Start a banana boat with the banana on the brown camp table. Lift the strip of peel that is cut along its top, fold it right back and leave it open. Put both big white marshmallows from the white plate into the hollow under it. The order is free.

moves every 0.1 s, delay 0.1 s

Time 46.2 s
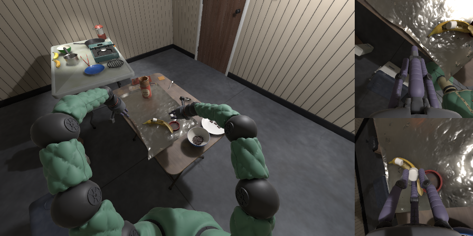C548 R489682418440567544569516571024e552595321 L417667408508594533595483525029e421576306

R453523505
R467522503
R482515502
hold
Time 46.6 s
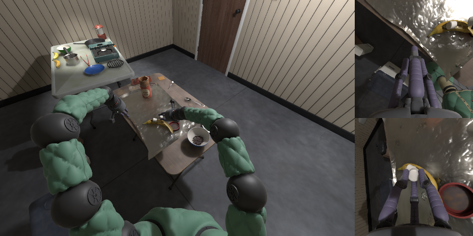C548 R472689420435561545567520571024e543604325 L417667408508594533595483525029e421576306

hold
hold
hold
R500507498
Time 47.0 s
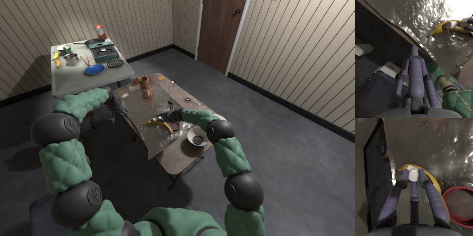C548 R470691421435561545567520571024e541606326 L417667408508594533595483525029e421576306

R500515498
R500519498
R501517499
R501510499
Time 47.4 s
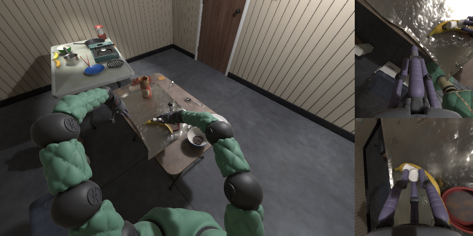C548 R469695421435561545567520571024e541609327 L417667408509594533595483525029e421576306

hold
R501500499500501500500
hold
hold
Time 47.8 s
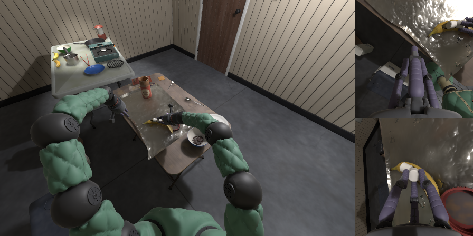C548 R469698421435561545568520571024e540611327 L417667408509594533595483525029e421576306

hold
hold
R501498498500500500520
hold
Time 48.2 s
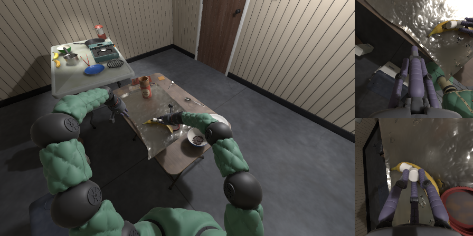C548 R469698421435561545568520571024e540611327 L417667408509594533595483525029e421576306

hold
hold
hold
hold
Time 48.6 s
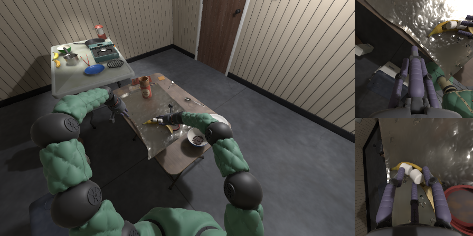C548 R470698420435561545568520571044e540611327 L417667408509594533595483525029e421576306

hold
R500498499
hold
hold
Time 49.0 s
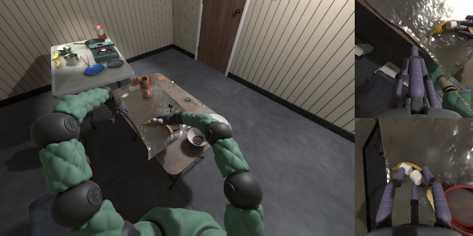C548 R469698420435561545568520571044e540611327 L417667408509594533595483525029e421576306

R501498499
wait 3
R506487495 L500498499500500500540
R512476491 L500498499500500500540
R519466487 L501498499500500501540
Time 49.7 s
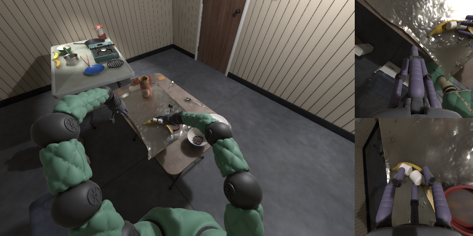C548 R470697420435561545568520571044e541610327 L417667408509594533595483525029e421576306

R525464482500500499500 L501498498501500501540
R537466477499500496500 L501498499501500500540
R548469472498500493500 L503499499500500500538
R558473467498500491500 L514502500
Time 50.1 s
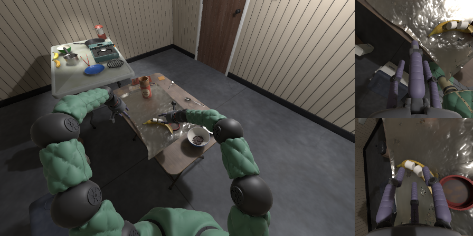C548 R477687416436562546568519570044e546599322 L417667408508594533595483525062e421576306

R563475464497500490500 L530507501499499500500
R565476463497500490500 L547513502499498500500
R566476463497500490500 L559516503499496501500
R565477463497500489500 L566518504499496501500
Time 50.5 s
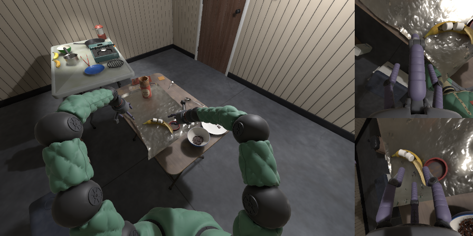C548 R495679406442569545570514570044e558585313 L424669408508594533595483526082e423577307

R565477464497500489500 L570519504499496501500
R565477463497500489500 L571520504499496500500
R566477464497500489500 L569521505499496500500
R566476463497500489500 L560527507499497500500
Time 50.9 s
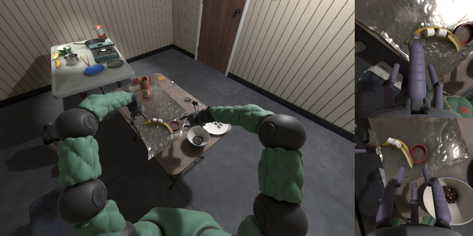C548 R515672395451576543572508569044e568573302 L445676410506595531594484530082e432579313

R565476464497500489500 L548533509
R563477465497500489500 L530535509500499500500
R559479467497500490500 L516531509
R549482472497500491500 L506519506
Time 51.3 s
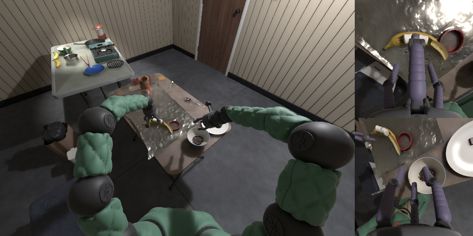C548 R535664384460582541572501569044e576565288 L461686413504595530593485533082e440585320

R538486478498500493500
R523491487 L500502500
R512495493
hold
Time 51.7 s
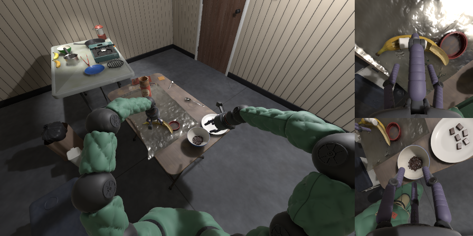C548 R549660376466585540572497569044e580561279 L463691415504595531593485533082e441588323

hold
hold
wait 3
L499498500
hold
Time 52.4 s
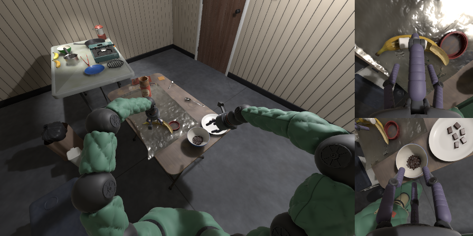C548 R550659376467586539572496569044e580560278 L463691415505595531593485533082e441588322

hold
hold
hold
L500510502
L500521506
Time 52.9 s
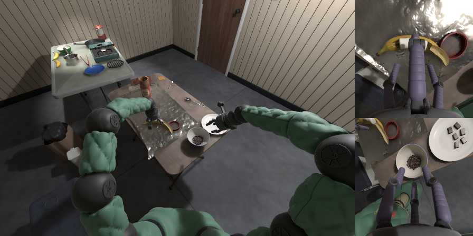C548 R550659376467586539572496569044e580560278 L463691415505595531593485533082e441588323

L501530508
R499499500 L501530509
L501526508
L501521506
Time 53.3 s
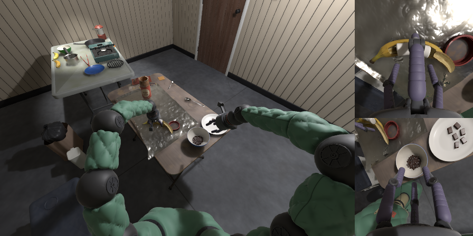C548 R550660376467586539572496569044e580560278 L463700417505595530593485533082e442594326

L501514504
hold
hold
hold
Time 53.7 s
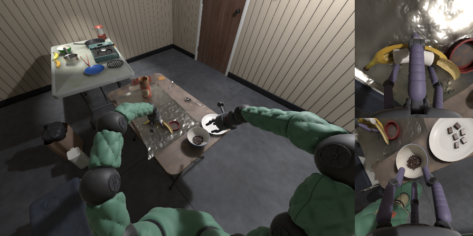C548 R550660376467586539572496569044e580560278 L463705419505595531593485533082e443598329

hold
L500499499500500500470
hold
hold
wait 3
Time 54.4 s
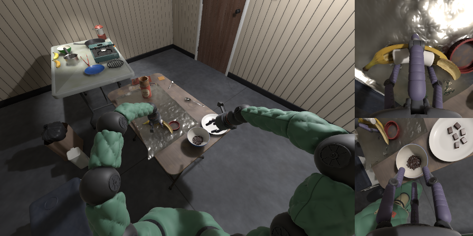C548 R550660376467586539572496569044e580560278 L463705419505595531593485533072e443599329

hold
hold
L500498499
L500498499500500500495
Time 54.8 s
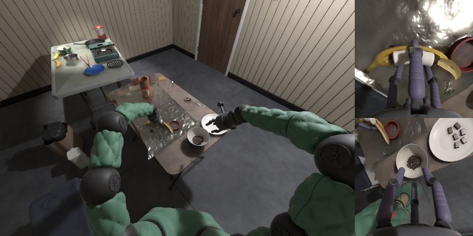C548 R550660376467586539572496569044e580560278 L463705419505595531593485533057e443599329

hold
hold
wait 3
L497489503
L494480509
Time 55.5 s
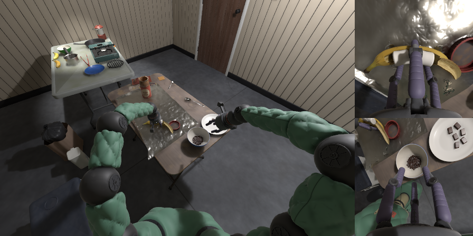C548 R550660376467586539572496569044e580560278 L463705419505595531593485533056e443599329

L488475521502504499500
L483478532503509499500
L477487543505515498500
L473494550506518498500
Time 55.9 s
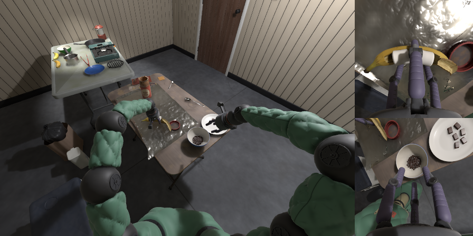C548 R550659376467586539572496569044e580560278 L461700424506595531594484530056e442599330

L472499553507520498500
L473502552507519498500
L478507542506515499500
L483512531504510499500
